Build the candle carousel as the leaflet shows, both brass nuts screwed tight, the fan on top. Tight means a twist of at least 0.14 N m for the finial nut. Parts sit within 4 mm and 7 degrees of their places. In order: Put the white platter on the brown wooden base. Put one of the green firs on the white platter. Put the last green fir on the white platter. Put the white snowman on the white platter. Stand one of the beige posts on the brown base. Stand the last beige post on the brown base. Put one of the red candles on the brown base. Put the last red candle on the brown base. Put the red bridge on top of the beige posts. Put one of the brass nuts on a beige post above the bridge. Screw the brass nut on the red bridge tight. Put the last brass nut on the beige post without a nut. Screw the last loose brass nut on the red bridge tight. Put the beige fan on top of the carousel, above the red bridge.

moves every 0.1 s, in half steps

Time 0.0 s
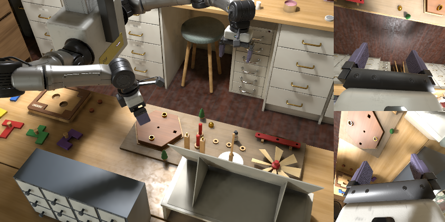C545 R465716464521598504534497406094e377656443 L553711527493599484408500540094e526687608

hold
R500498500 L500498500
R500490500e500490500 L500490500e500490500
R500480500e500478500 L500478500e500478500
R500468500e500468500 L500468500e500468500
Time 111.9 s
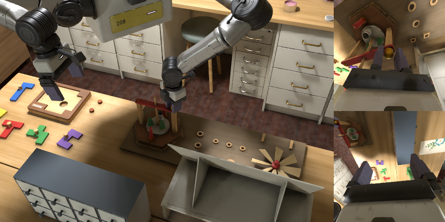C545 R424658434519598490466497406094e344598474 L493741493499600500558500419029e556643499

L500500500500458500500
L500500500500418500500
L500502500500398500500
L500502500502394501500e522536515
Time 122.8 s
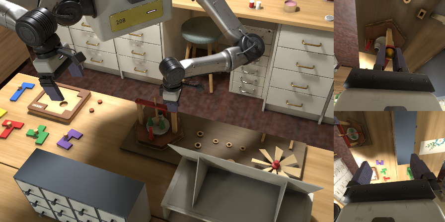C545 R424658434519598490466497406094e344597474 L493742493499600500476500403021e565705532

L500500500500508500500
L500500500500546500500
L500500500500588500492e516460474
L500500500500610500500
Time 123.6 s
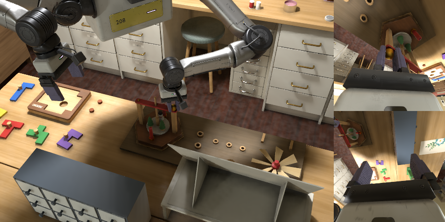C545 R424658434519598490466497406094e344597474 L493742493499600500400499492021e569691523

L502500501501614498500
L502500501499614497500
L500500500498614499500
L501500498498614499500e500452472
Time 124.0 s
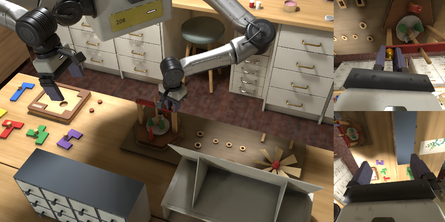C545 R424658434519598490466497406094e344597474 L493742493499600500427500568021e570682518

L501500498498614499500
L503500499498612499500
L500500500498614499500
L500500500499614497500e489450472
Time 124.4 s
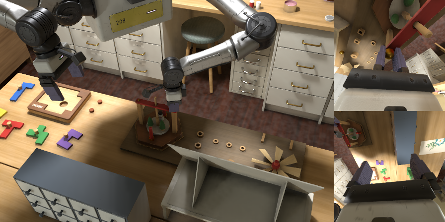C545 R424658434519598490466497406094e344597474 L493742493499600500491500600021e569672513

L500500500499614497500
L501500498500614500500
L500500500500614500500
L500500500498614499500
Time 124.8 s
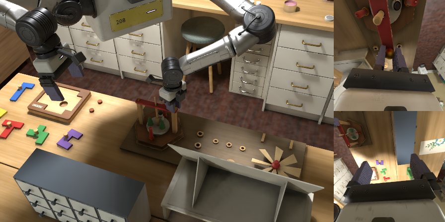C545 R424658434519598490466497406094e344597474 L493742493499600499575501567021e567663508

L500500500498614499500e481456478
L501500498500612500500
L501500498500612500500
L500500500498614499500
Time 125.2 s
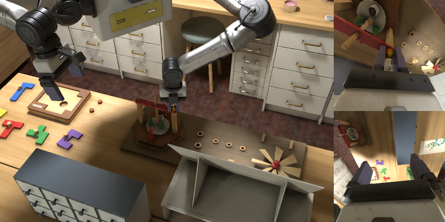C545 R424658434519598490466497406094e344597474 L493742493498600500600502491021e563654503

L500500500499614497500e472452477
L500500500499614497500
L500500500499606497500
L502500501498568499500
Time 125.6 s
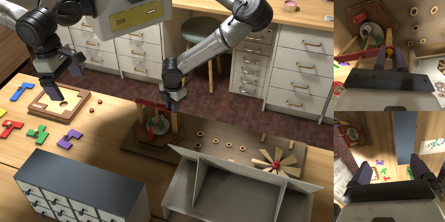C545 R424658434519598490466497406094e344597474 L493742493499600500565501424021e557645499

L501500498500526500500
hold
hold
L500500500498500499514
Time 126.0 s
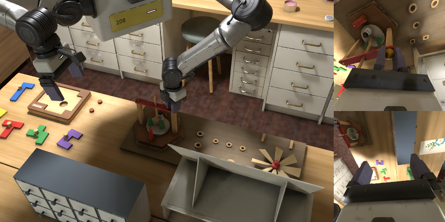C545 R424658434519598490466497406094e344597474 L493742493499600500561501421021e556644499

L500500500498500499508
hold
hold
hold
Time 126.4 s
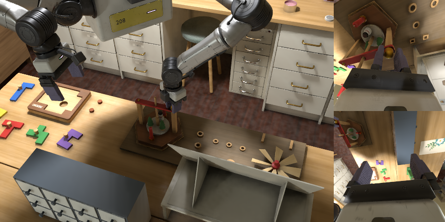C545 R424658434519598490466497406094e344597474 L493742493499600500561500421029e556644499

hold
L500500500500494500500
L500500500500454500500
L500500500500412500500e519528511
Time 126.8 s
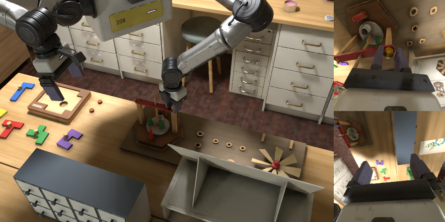C545 R424658434519598490466497406094e344597474 L493742493499600499577500436029e557645499

L499502502502390501500
L500500500502386501500
L500500500502386501500
L500500500500388500500
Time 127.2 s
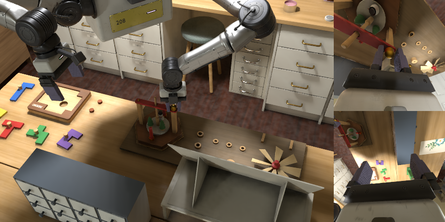C545 R424658434519598490466497406094e344597474 L493742493499600500599501513029e563654503

L500502500500386500500
L500502500500386500500e516540519
L500500500500386500500
L500500500500386500500
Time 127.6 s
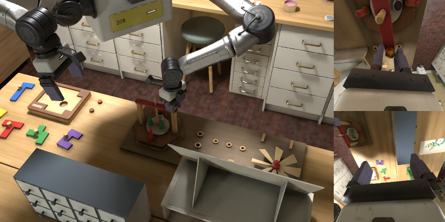C545 R424658434519598490466497406094e344597474 L493742493500600500557501582029e566663507

L500500500500386500500
L500500500500386500500
L500500500500386500500e509542522
L499502502500388500500
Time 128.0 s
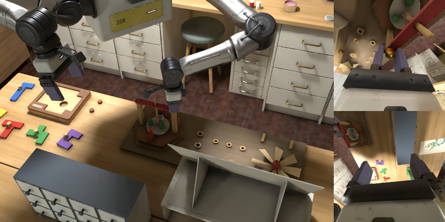C545 R424658434519598490466497406094e344597474 L493742493500600500478500598029e569673512

L500502500500388500500
L502502501500386500500
L500500500500386500500e503542525
L500500500500386500500
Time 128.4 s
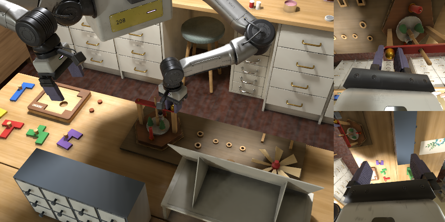C545 R424658434519598490466497406094e344597474 L493742493500600500413500550029e570682518

L500500500500386500500
L500500500500388500500e497542525
L500500500500388500500
L500500500500386500500
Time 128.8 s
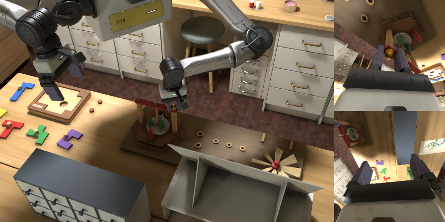C545 R424658434519598490466497406094e344597474 L493742493500600500405500470029e569691523

L499502502500386500500
L500502500500386500500e488544527
L500500500500386500500
L500500500500394500500
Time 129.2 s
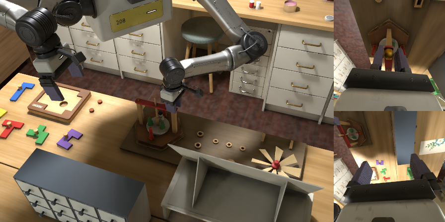C545 R424658434519598490466497406094e344597474 L493742493500600500458500409029e566701529

L497500501500434500500
L498500499500474500500
L501500498
hold
L500500500500502500486
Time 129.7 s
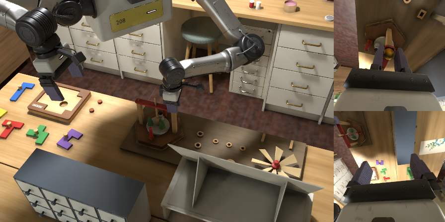C545 R424658434519598490466497406094e344597474 L493742493499600500477500403029e564705532

L500500500
hold
hold
L500500500500506500500
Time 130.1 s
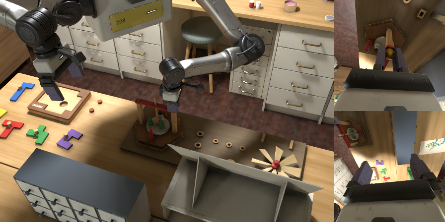C545 R424658434519598490466497406094e344597474 L493742493499600500476500403022e565705532

L500500500500544500500
L500500500500584500492
L500500500500604500500e518452470
L502500501500608500500
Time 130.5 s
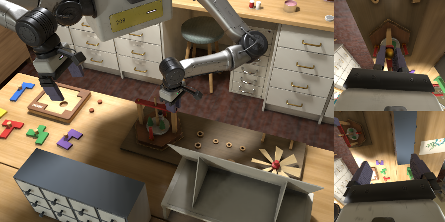C545 R424658434519598490466497406094e344597474 L493742493499600500433499426021e567699528

L502500501500608500500
L500500500500608500500
L500500500499608497500
L500500500499608497500e505452470
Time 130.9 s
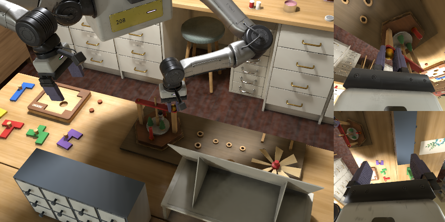C545 R424658434519598490466497406094e344597474 L493742493499600500400499496021e569690522

L502500501500608500500
L502500501500608500500
L500500500498608499500
L500500500499608497500
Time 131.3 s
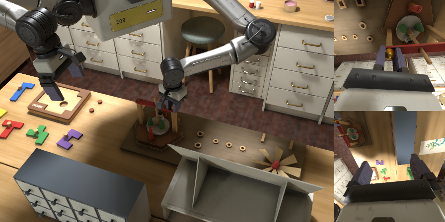C545 R424658434519598490466497406094e344597474 L493742493499600500420499561021e570681517

L501500498499608497500e495454473
L501500498498608499500
L501500498500608500500
L500500500500608500500
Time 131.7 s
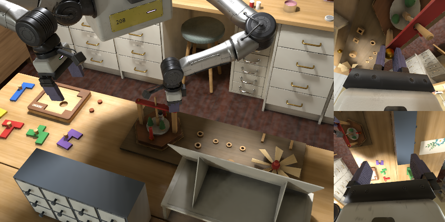C545 R424658434519598490466497406094e344597474 L493742493500600500497500600021e569672512

L500500500498608499500e491456478
L500500500498608499500
L500500500500608500500
L500500500500608500500
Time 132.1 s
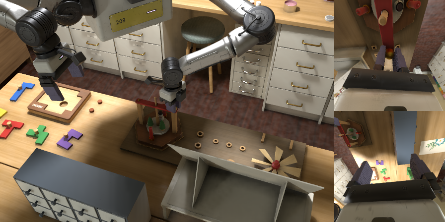C545 R424658434519598490466497406094e344597474 L493742493499600500569501573021e566663507

L500500500498608499500e481456478
L500500500498608499500
L501500498500608500500
L500500500500608500500
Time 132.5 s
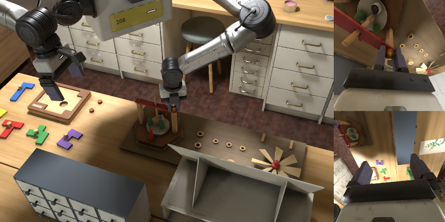C545 R424658434519598490466497406094e344597474 L493742493499600500600501503021e563654503

L500500500499608497500
L500500500499604497500e471456476
L500500500501586498500
L500500500500564500500
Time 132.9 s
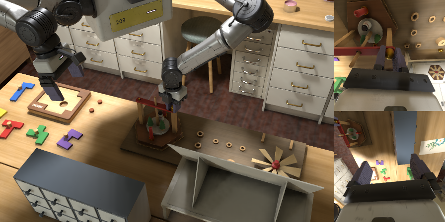C545 R424658434519598490466497406094e344597474 L493742493499600500577501436021e557646499

L500500500500542500500
L500500500500528500500
hold
hold
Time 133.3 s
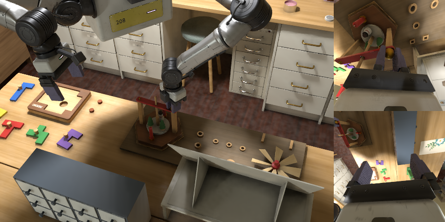C545 R424658434519598490466497406094e344597474 L493742493499600500561501421021e556644499

hold
L500500500500502500529
hold
hold
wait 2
